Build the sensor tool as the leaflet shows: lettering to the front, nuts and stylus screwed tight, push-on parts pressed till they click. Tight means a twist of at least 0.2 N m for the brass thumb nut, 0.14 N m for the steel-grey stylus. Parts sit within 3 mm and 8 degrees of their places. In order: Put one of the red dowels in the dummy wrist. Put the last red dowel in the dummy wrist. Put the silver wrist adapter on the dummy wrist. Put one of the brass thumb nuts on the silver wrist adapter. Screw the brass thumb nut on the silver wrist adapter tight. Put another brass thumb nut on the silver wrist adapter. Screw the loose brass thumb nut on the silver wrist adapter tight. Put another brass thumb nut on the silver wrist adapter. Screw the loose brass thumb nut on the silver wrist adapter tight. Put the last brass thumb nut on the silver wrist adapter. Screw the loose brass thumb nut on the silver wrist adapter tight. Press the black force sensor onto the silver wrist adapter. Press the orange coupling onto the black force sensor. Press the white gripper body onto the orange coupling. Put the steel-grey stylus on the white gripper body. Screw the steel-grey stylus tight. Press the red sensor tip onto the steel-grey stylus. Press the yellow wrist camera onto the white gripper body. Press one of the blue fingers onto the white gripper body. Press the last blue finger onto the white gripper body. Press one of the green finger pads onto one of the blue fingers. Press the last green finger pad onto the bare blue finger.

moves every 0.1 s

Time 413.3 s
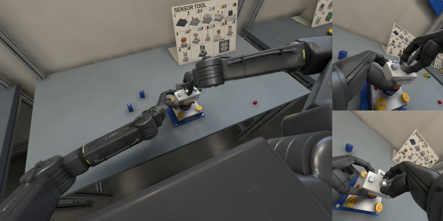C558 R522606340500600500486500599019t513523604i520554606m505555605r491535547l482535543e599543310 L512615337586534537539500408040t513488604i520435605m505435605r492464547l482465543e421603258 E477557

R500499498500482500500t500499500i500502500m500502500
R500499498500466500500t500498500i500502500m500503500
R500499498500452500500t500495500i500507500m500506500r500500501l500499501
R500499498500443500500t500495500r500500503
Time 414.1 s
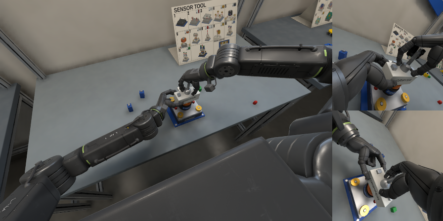C558 R522607340502600499413502550032t513517604i520561605m505562605r491534553l482533546e608546300 L512615337586534537539500408040t513487604i520435605m505435605r492464547l482465543e421603258 E477557

R499498500500446502500r500500502l501500503
R498498500500443501500
R498498499500438501500l500500501
R498498499500435501500e467492534
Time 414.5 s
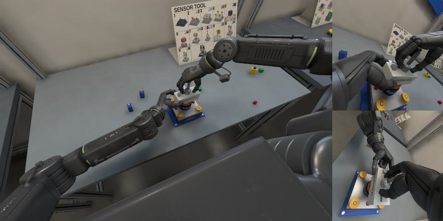C558 R522606340502600500400502493032t513517604i520561605m505562605r491534555l482533549e604545304 L512615337586534537539500408040t513487604i520435605m505435605r492464547l482465543e421603258 E477557

R498498498500432501500
R498498498499431501500e454491539
R498497498499431501500
R498498498499432500500e444477535
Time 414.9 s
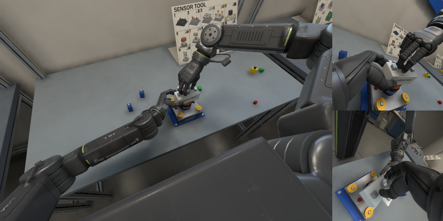C558 R522606340500600501425501434032t513517604i520561605m505562605r491534555l482533550e592542315 L512614337586534537539500408040t513488604i520435605m505435605r492464547l482465543e421603258 E477557

R498499498500440500500e441462529
R499498499500450499500e441452522
R501498500501468498500e457461512
R503498500501483498500
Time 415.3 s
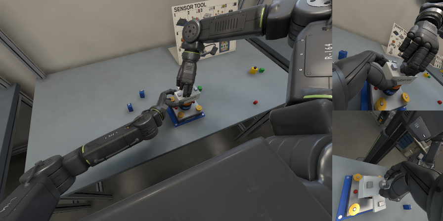C558 R521606340499600500482500402032t513517604i520561605m505562605r491534555l482533550e576531323 L513614337586534537539500408040t513488604i520435605m505435605r492464547l482465543e421603258 E477557

hold
hold
R500499499
hold
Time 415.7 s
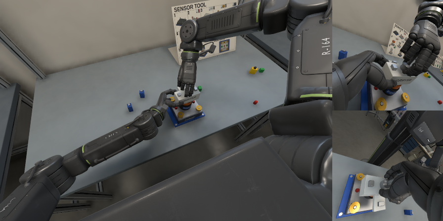C558 R522606340499600500487500401032t513517604i520561605m505562605r491534555l482533550e573529323 L512614337586534537539500408040t513487604i520435605m505435605r492464547l482465543e421603258 E477557

Rt500502500i500499500m500497500
Rt500505500i500496500m500495500
hold
R500500499500501500500t500504500i500496500m500495500
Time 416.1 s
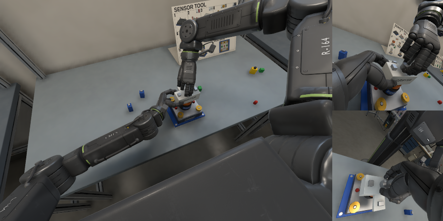C558 R522606340500600500487500401025t513521604i520558605m505558605r491534555l482533550e573528323 L512614337586534537539500408040t513488604i520435605m505435605r492464547l482465543e421603258 E477557

Rt500504500i500496500m500495500
R500500498500502500500m500495500
R500499498500505500500t500499500i500496500m500500499
R500499498500519500500t500503499i500499500m500497499e518510495
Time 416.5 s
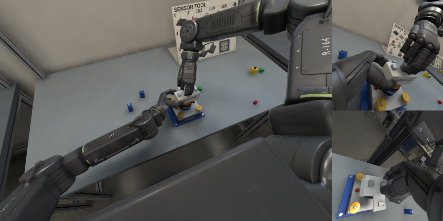C558 R522606340500600500485500401021t513522605i520555605m505555606r491534555l482533550e574529323 L513614337586534537539500408040t513487604i520435605m505435605r492464547l482465543e421603258 E477557

R500500499500535500500t501510497i500497499m500495497r500500499l500500499e534520489
R500500498500552500500t501516495i499495498m500491497r500500497l500500498e549529481
R500499498500563500500t501513497i499496499m500492498l501500498e559534471
R500499498500569501500t501514496i499495498m500492497l501501498e559534465
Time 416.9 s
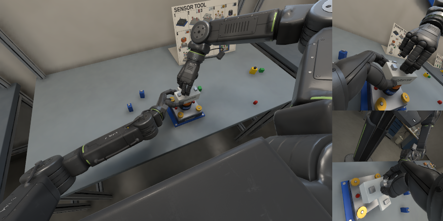C558 R522606340501600500443501418018t513524604i520554605m505555605r491534553l482533548e586536318 L512615337586534537539500408040t513487604i520435605m505435605r492464547l482465543e421603258 E477557

R500499499500571501500t502515496m500491497r500500498l501501498
R500499499500570501500t502516495i499494498m499490496r500500498
R499499499500568502500r500500498l500500498
R499499499501562502500r500500498l500500498
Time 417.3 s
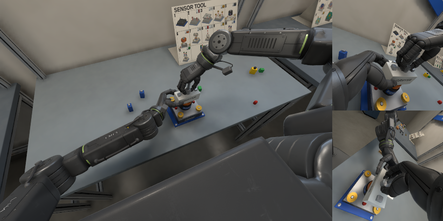C558 R522606340502600500402502479018t513525604i520555605m505556605r492534551l482534546e602543307 L512615337586534537539500408040t513487604i520435605m505435605r492464547l482465543e421603259 E477557

R499498498501557502500
R499498498501552502500t501514496i499492498r500501498l500500498
R499498498501550502500
R499498499501550501500
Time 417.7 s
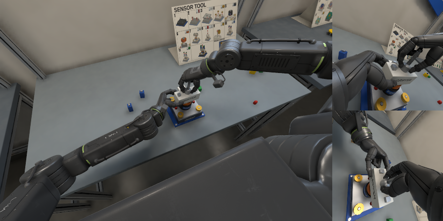C558 R522606340501600500405501531017t513525604i520555605m504555605r492534549l482534544e608545300 L512615337586534537539500408040t513487604i520435605m505435605r492464547l482465543e421603259 E477557

R499498499501552501500r500501498l500501499
R498498499501557501500
R498498499501561501500
R498498500502558501500
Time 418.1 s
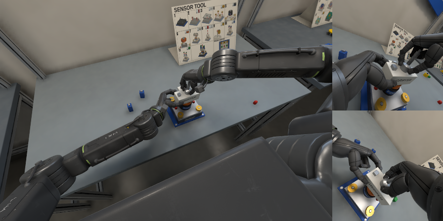C558 R522606340501600499444502583017t513525604i520555605m504555605r492536547l482535543e606545302 L512615337586534537539500408040t513487604i520435605m505435605r492464547l482465543e421603259 E477557

R499498500502550501500e470490531
R499498500502534501500
hold
hold
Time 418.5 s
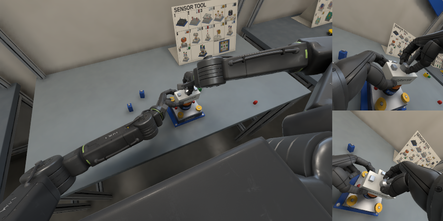C558 R522606340499600500485500599017t513524604i520554605m504554605r492536547l482535543e599543310 L512615337586534537539500408040t513487604i520435605m505435605r492464547l482465543e421603259 E477557

hold
Rt501516495m501492497r500501500
hold
Rt501512497i499495499m500494498
Rt500504499i500498500m499498499r500499500
R499499499500499499500t500499500i500501500m499500500r500499500
R500499499500498499500t500499500m500501500
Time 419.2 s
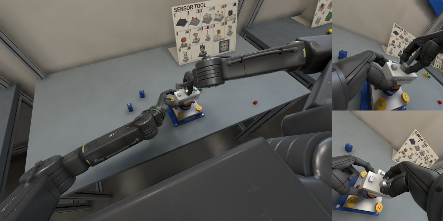C558 R522606340499600500487500599019t513523604i520555605m504554605r492536547l482535543e598542310 L512615337586534537539500408040t513487604i520435605m505435605r492464547l482465543e421603259 E477557

R500499499500494500500t500499500i500502500m500502500
R500499498500480500500t500498500i500503500m500503500
R500499498500464500500t500496500i500505500m500506500r500500501l500500501
R500499498500449500500t499495500r500500503l501498502
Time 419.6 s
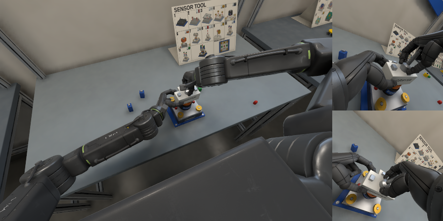C558 R522606340500600500476500597024t513521605i520557605m504557605r492535547l482535543e602543307 L512615337586534537539500408040t513488604i520435605m505435605r492464547l482465543e421603258 E477557

R500499498500441500500t499497500m501504500r500499503l500499503
R500499499501439501500r500499506l501498504
R500498500501441501500l500499505
R500497501501444502500
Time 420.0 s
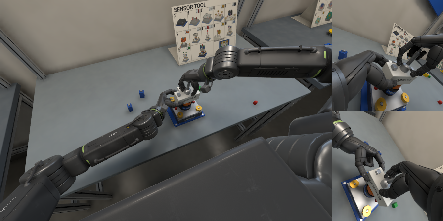C558 R522607340502600499420502559031t512517605i520561605m505561605r492534553l482533547e608546300 L512615337586534537539500408040t513487604i520435605m505435605r492464547l482465543e421603259 E477557

R499497501501445502500r500500502
R499498500500443502500
R498498500500438502500l500500501
R498498499500434501500
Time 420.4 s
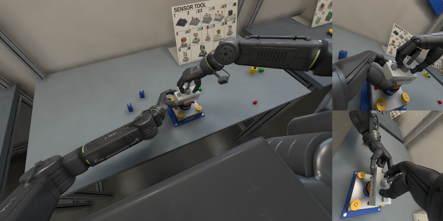C558 R522606340502600500400502502032t512517605i520561605m505562605r492534555l482532549e605545303 L512615337586534537539500408040t513487604i520435605m505435605r492464547l482465543e421603259 E477557

R497497499500430501500
R497497498499428501500e455491540
R498498498499429501500
R498498498499436501500e454490533
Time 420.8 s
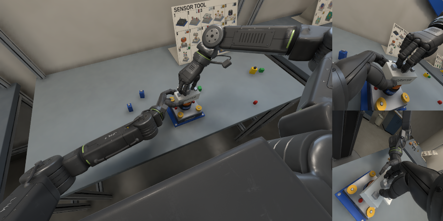C558 R522606340500600501426501433031t512517605i520561605m505562605r492534555l482532550e593543314 L512615337586534537539500408040t513488604i520435605m505435605r492464547l482465543e421603258 E477557

R499498498499447500500e456483527
R499498498499465499500
R500498499500481499500e479485510
R500499499
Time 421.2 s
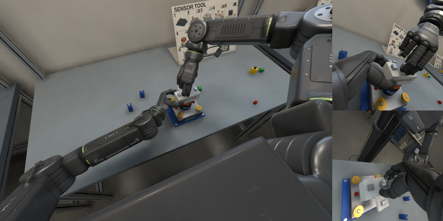C558 R522606340499600500462500407031t512517605i520561605m505562605r492534555l482532550e583539321 L512614337586534537539500408040t513488604i520435605m505435605r492464547l482465543e421603258 E477557

hold
hold
hold
Rt500503500i500498501m500497500
R500499498t500506500i500496501m500495500
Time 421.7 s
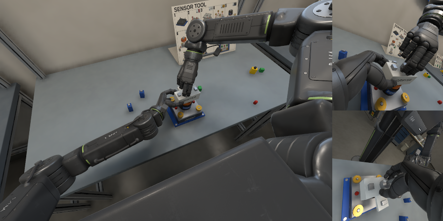C558 R522606340499600500466500406031t512517605i520560605m505561605r492534555l482532550e582537321 L512614337586534537539500408040t513488604i520435605m505435605r492464547l482465543e421603258 E477557

R500500498500501500500i500496500m500495500
Rt500505500i500493500m500495500
R500499498500502500500t500505500i500493500m500494500
R500499498500505500500t500499500m500499500
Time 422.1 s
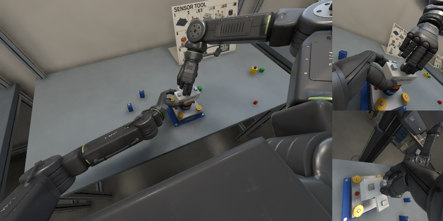C558 R522606340499600500465500406021t512522605i520555606m505556606r492534555l482532550e582537321 L512614337586534537539500408040t513487604i520435605m505435605r492464547l482465543e421603258 E477557

R500499499500519500500t500504499i499498499m500498499
R500500499500537500500t501511497i499496498m500495498r500500499l501501499
R500500499501554500500t502518494i498493497m500491496r500500497l501500498
R500499498500565500500t503518494i498491497
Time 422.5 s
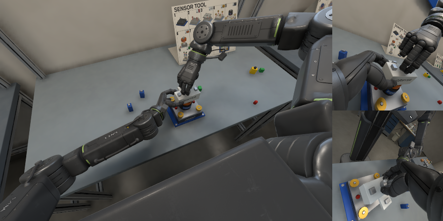C558 R522606340500600500438500421018t512524604i520554605m506556606r492534554l482533549e589539317 L512614337586534537539500408040t513487604i520435605m505435605r492464547l482465543e421603258 E477557

R499499498500571500500i498490497m499489496l501500498e547515463 Lt502464488
R499499498500573501500r500500498l501500498
R499498499500570502500r500500498
R499498499501565502500r500500498l500500498
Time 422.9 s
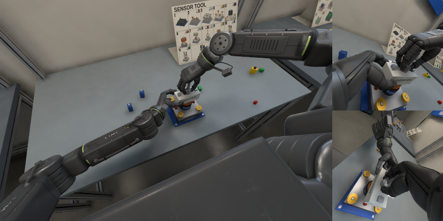C558 R522606340502600500401502486017t512525604i520554606m505555605r492534551l483533547e603543306 L512614337586534537539500408040t512487604i520435605m505435605r492464547l482465543e421603259 E477557

R499499499501559502500
R499498499501555502500t502516495r500500498l500500498
R499498499501554502500
R499498499501555502500
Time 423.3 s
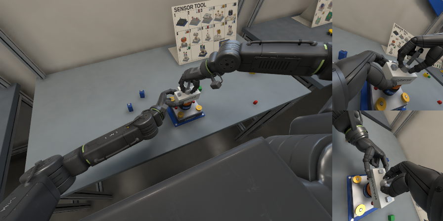C558 R522606340501600499411501546017t513525604i520554606m505555605r492534549l483533545e608545300 L512614337586534537539500408040t512487604i520435605m505435605r492464547l482465543e421603259 E477557

R499499499501559501500t501516495i498489496m500490496r499501498l500501499
R499498499502563501500
R499498500502560501500
R499498500502552501500
